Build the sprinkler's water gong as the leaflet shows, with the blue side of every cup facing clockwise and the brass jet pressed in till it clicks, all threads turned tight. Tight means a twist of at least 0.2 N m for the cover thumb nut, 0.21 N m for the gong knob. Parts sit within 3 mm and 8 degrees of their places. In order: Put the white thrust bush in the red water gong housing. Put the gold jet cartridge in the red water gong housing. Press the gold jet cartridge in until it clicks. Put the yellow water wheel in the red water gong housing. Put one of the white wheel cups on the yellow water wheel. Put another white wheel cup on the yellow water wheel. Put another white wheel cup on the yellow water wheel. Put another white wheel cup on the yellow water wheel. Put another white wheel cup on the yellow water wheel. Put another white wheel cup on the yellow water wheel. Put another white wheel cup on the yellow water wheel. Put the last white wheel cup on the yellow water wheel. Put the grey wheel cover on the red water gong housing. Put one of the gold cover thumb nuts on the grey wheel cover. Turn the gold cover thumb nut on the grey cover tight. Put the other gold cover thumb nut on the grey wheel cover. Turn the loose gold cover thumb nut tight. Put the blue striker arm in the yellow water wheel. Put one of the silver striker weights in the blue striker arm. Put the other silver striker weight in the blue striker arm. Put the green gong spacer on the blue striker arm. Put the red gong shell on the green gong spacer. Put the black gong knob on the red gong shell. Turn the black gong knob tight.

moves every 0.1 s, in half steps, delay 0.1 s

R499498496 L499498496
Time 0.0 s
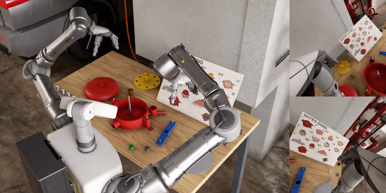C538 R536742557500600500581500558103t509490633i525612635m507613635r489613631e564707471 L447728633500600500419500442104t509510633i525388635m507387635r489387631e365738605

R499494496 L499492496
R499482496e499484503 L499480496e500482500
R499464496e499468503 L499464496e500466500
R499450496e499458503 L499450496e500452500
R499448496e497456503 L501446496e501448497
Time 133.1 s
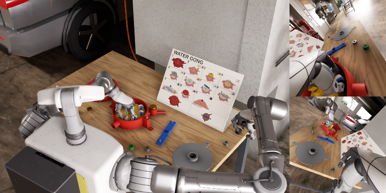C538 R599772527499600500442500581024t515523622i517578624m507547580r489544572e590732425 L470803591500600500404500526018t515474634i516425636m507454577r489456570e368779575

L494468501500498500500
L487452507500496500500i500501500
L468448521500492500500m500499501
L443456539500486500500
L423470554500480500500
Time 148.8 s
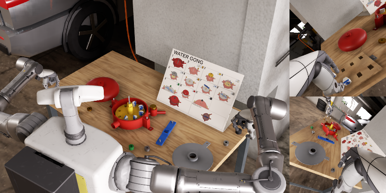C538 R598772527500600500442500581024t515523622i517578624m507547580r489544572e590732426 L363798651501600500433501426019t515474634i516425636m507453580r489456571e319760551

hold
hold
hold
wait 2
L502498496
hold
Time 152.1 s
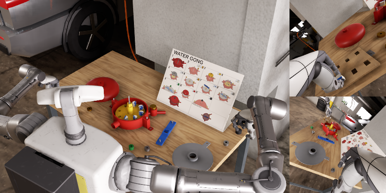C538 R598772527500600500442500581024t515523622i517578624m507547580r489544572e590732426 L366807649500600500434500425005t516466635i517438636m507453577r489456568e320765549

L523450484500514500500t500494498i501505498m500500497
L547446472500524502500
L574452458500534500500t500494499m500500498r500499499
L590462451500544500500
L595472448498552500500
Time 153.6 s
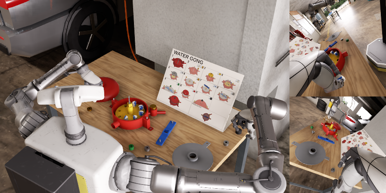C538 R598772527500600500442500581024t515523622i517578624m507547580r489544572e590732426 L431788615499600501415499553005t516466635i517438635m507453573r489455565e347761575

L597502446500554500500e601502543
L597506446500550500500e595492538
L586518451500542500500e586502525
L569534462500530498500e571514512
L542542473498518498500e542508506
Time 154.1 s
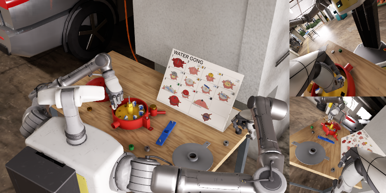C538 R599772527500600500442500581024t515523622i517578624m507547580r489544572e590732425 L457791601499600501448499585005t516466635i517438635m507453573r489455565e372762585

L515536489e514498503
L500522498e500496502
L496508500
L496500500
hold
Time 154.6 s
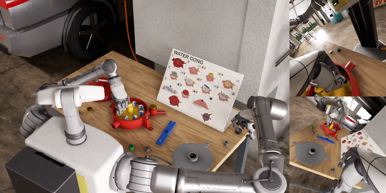C538 R598772527500600500442500581024t515523622i517578624m507547580r489544572e590732425 L461798599500600500453500588005t516466635i517438635m507453573r489455565e376763586

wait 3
L496500500
hold
L496498500
hold
hold
L498502498506502502500
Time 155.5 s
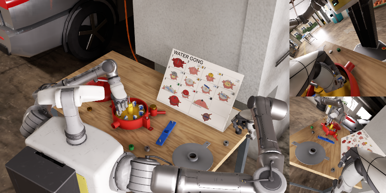C538 R599772527499600500442500581024t515523622i517578624m507547580r489544572e590732425 L460798599500600500452500588005t516466635i517438635m507453573r489455565e375763585

L500506496508502503500
L500508496506502502500
L498510498t500494498r500500499
L498512498
L498512498
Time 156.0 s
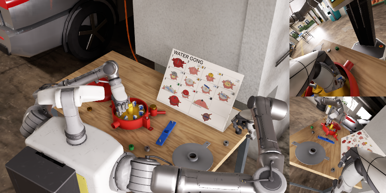C538 R599772527499600500442500581024t515523622i517578624m507547580r489544572e590732425 L460800599498600504454495589005t516466634i517438635m507453573r489455565e376763585

hold
L496500500
hold
hold
L498504498
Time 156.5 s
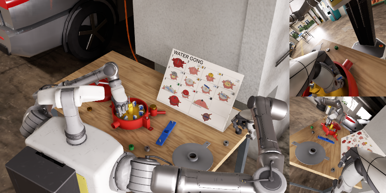C538 R599772527499600500442500581024t515523622i517578624m507547580r489544572e590732425 L460802599498600504454496589005t516466634i517438635m507453573r489455564e376764585

L500508498500496500500
L505506492500482500500
L509500485500466498500
L514498479500452498500
L518500477500442498500
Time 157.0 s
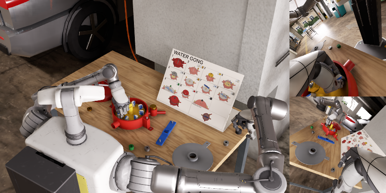C538 R599772527499600500442499581024t515523622i517578624m507547580r489544572e590732425 L462803597498600504442496582005t516466634i517438635m507453573r489455564e373766584

L524500478500438500500
L526500480500440500500
L523500486500448498500
L519500490500458498500
L510498495500474498500
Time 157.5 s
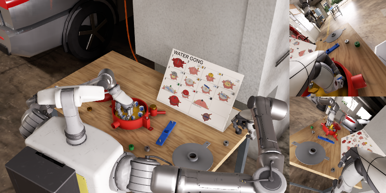C538 R599772527499600500442499581024t515523622i517578624m507547580r489544572e590732425 L468803593496600502409495540005t516466634i517438635m507453573r489455564e367771579

hold
hold
Lt500495499i500504499
Lt500498500i500501500
Lt500501500i500499500
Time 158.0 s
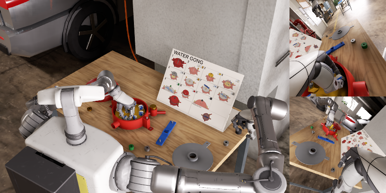C538 R599772527499600500442500581024t515523622i517578624m507547580r489544572e590732425 L470803592496600501404496529005t516466634i517438635m507453573r489455564e367773578

hold
Lt500501500i500499500
Lt500501500i500499500
Lt500503500i500497500
Lt499506500i499491500m500500502r500501502
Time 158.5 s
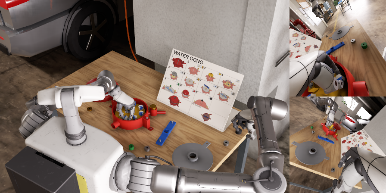C538 R599772527499600500442500581024t515523622i517578624m507547580r489544572e590732425 L470803592496600501405496529007t516468634i517436636m507453573r489455564e367773578

Lt499506500i499490500r500501504
Lt499503500m499499504r500501505
Lm499500502r500500504
Lm500500502r500500503
L498496498m500500502
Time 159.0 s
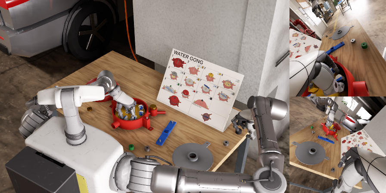C538 R599772527499600500442500581024t515523622i517578624m507547580r489544572e590732425 L470803592496600501405496529019t515474634i516426635m507452577r490457569e367773578

L498488498m500500502
L498476500m500500502
L498454500
L492436501m500500502
L468434519500494500500
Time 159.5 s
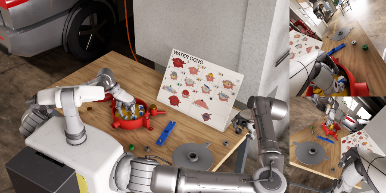C538 R599772527499600500442500581024t515523622i517578624m507547580r489544572e590732425 L470798592496600501405496529019t515474634i516425636m507453579r490457571e367770580

L442444541500486500500e460468501
L423464556500480500500
L413482561500478500500
L410492563500478498500
L412498563500476498500
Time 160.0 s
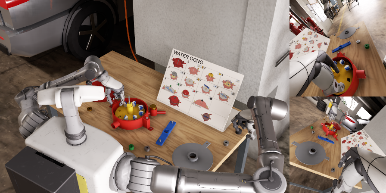C538 R598772527499600500442499581024t515523622i517578624m507547580r489544572e590732425 L454785603496600501401496516019t515474634i516425636m507453580r490457571e355761579

L415502561500472500500
L413504561500470500500
L413506561500470500500
L412508563500470500500
L412510563500468500500
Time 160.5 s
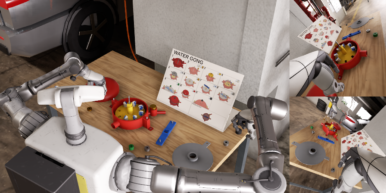C538 R598772527499600500442499581024t515523622i517578624m507547580r489544572e590732425 L431786620498600500400498490019t515474634i516425636m507453580r490457571e338756571

L413510561502468500500
L413510561502468500500
L415512561502468500500
L415512561502468500500
L415512561502468500500
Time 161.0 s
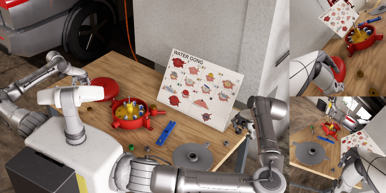C538 R598772527499600500442499581024t515523622i517578624m507547580r489544572e590732425 L407789638499600499408499461019t515474634i516425636m507453580r490457571e328753564

L415514559502470500500
L415514559502472500500
L415514561502474500500
L417514561502476500500
L417516561502478502500
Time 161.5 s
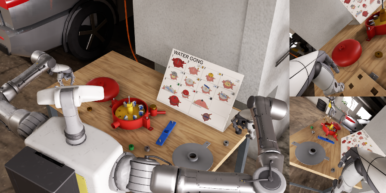C538 R598772527500600500442500581024t515523622i517578624m507547580r489544572e590732425 L383793655500600500422500438019t515474634i516425636m507453580r490457571e326752562

L419516557502480502500
L434514549502484500500
L451508536502490500500
L474502518
L494500503502498502500
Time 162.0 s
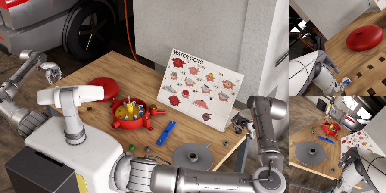C538 R598772527500600500442500581024t515523622i517578624m507547580r489544572e590732425 L363797669501600500433500426019t515474634i516425636m507453580r490457571e331753566

hold
hold
hold
hold
L502496498
L504496496
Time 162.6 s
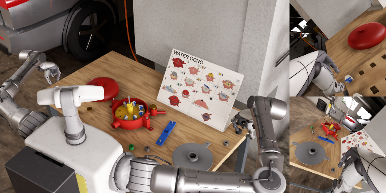C538 R598772527500600500442500581024t515523622i517578624m507547580r489544572e590732425 L362798670500600500434500425019t515474634i516425636m507453580r490457571e331753566

hold
hold
hold
L509508491
L515520483498500500500
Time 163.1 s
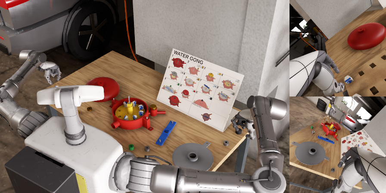C538 R598772527500600500442500581024t515523622i517578624m507547580r489544572e590732425 L363798670500600501434500425019t515474634i516425636m507453580r490457571e331753566

L511532485
L507538491
L502532496
L500522498
hold
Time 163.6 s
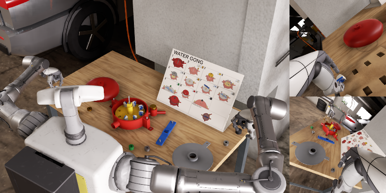C538 R598772527500600500442500581024t515523622i517578624m507547580r489544572e590732425 L365807668500600499434500425019t515474634i516425636m507453580r490457571e331757565

L500502496
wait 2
Lt501498500i500502500
Lt501494500i500505500
Li500505500
Lt501495500i500506500
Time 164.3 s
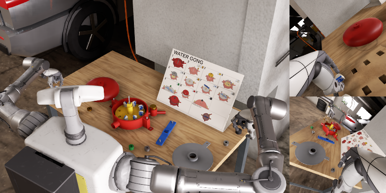C538 R598772527500600500442500581024t515523622i517578624m507547580r489544572e590732425 L366808668500600499434500425015t515471634i517427636m507453580r490457571e331758564

Lt501496500i500506500
Lt501496500i501506500
Lt501496500i501506500
Lt500498500
Lt500496498i500505498m500500499
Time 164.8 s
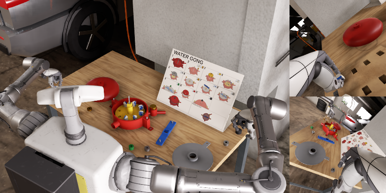C538 R598772527500600500442500581024t515523622i517578624m507547580r489544572e590732425 L366808668500600500434500425005t516465635i517435636m507453581r490457571e331758564

Lt500495498m500500496r500500497
L500496498t501492498i501506498
L500486498t501493499m500500497r500500497
L502474496m500500497r500500497
L513458487500506500500m500500497r500499497
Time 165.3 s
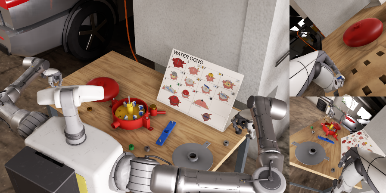C538 R598772527500600500442500581024t515523622i517578624m507547580r489544572e590732425 L365807668500600499434500425004t516464634i517436636m507452577r490456568e331757565

L530448474500516500500
L554450458500526500500
L575460444500536500500
L584468437500544500500
L586472435500548498500
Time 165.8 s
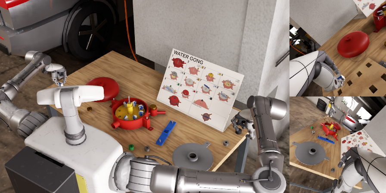C538 R598772527500600500442500581024t515523622i517578624m507547580r489544572e590732425 L377796660499600500421499439004t516464634i517436636m507452574r490456565e328753563

L586478435498552498500
L588482435498556498500
L588484435498560500500
L590486433498562500500
L590486433498562498500
